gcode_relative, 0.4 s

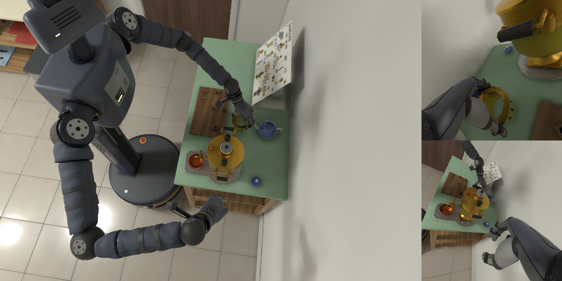R 525 -331 343, 0 0 -100, 46 89 0, 34, tips 15 22 125, 23 71 125, 7 71 126, -10 40 66, -21 39 59. L 587 180 101, 0 0 -100, -83 56 0, 85, tips 15 7 124, 21 -93 125, 4 -93 126, -13 -90 121, -27 -86 110. Base. Camera 542 -484 1313, -7 40 -92, 98 19 1

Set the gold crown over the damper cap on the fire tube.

T1 G91 G1 X0.0 Y0.0 Z0.0 A0.0 B0.0 C0.0 S33.4
T2 G91 G1 X-5.1 Y-24.9 Z101.7 A0.0 B0.1 C1.4 S70.7
